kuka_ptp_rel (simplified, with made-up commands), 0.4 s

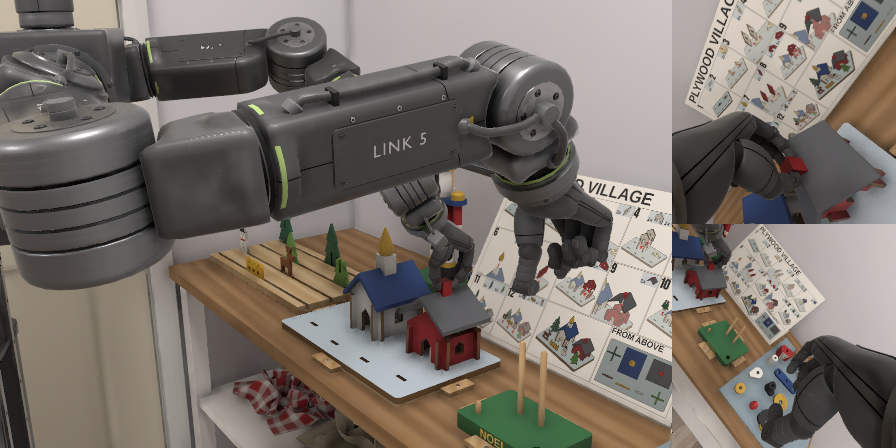R joints 64 82 -58 98 100 -63 -21, 501 -401 1046, 0 0 -100, 83 56 0, 24, tips 13 14 91, 14 65 91, 5 36 62, -9 34 55, -18 33 50. L joints 97 -1 -127 79 68 -76 102, 564 24 896, -8 27 -96, -95 -31 -1, 14, tips 12 -25 104, 20 -51 105, 5 -51 106, -8 -36 47, -18 -35 43. Torso joints 745. Base. Camera 203 -954 1280, 19 94 -27, 98 -21 -4

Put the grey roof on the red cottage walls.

R: PTP_REL {A1 0.00, A2 -0.04, A3 0.00, A4 -0.08, A5 0.01, A6 -0.02, A7 -0.05}
R: GRIP(24.6)
L: PTP_REL {A1 -1.01, A2 -0.50, A3 -0.09, A4 -1.55, A5 0.31, A6 -0.07, A7 -0.58}
L: GRIP(0.0)
L: SET_thumb({thumb_x 0.1, thumb_y -10.0, thumb_z -4.4})
L: SET_index({index_x -0.5, index_y 4.9, index_z -1.3})
L: SET_middle({middle_x 0.3, middle_y 4.8, middle_z -2.6})
